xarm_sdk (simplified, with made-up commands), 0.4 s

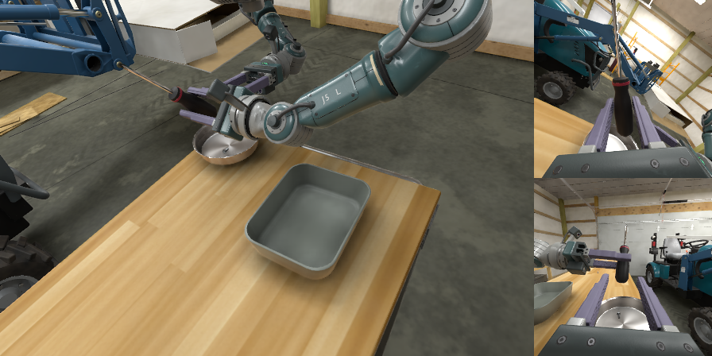R 214 45 1079, 94 33 11, 34 -94 -10, 52. L 296 67 1102, 34 -94 -10, -71 -32 62, 33. Camera 419 609 1395, -30 -66 -69, -84 53 -14
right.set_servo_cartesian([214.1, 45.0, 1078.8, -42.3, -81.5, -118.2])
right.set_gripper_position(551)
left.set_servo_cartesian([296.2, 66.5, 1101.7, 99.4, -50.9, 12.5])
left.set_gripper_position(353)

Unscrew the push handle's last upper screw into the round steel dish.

right.set_servo_cartesian([227.0, 50.9, 1069.1, -42.4, -81.6, -118.0])
left.set_servo_cartesian([296.2, 66.5, 1101.6, 208.6, -83.5, -98.6])
left.set_gripper_position(0)
